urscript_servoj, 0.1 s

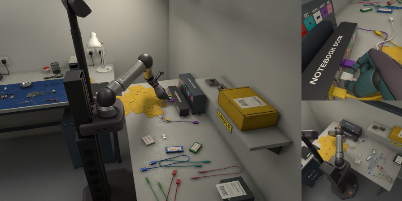R joints -34 68 32 75 103 -87 18, 519 325 884, 62 -1 -79, -4 -100 -2, 5, tips 16 33 124, 15 61 125, 6 45 63, -10 43 56, -22 42 51. Torso joints 725. Base. Camera 151 -1165 1819, 13 84 -53, 98 -17 -4
servoj([-0.5959, 1.1848, 0.5632, 1.3140, 1.7894, -1.5149, 0.3180])
rq_move(241)
set_thumb([0.016, 0.033, 0.124])
set_index([0.015, 0.061, 0.125])
set_middle([0.006, 0.045, 0.063])
set_ring([-0.010, 0.043, 0.056])
set_little([-0.022, 0.042, 0.051])
set_torso([0.725])
set_base([0.000, 0.000, 0.0000])

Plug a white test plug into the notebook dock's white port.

servoj([-0.6079, 1.1916, 0.5431, 1.3195, 1.7618, -1.5083, 0.3644])
rq_move(255)
set_thumb([0.023, 0.064, 0.110])
set_index([0.022, 0.030, 0.110])
set_ring([-0.011, 0.044, 0.055])
set_base([0.000, 0.000, -0.0002])
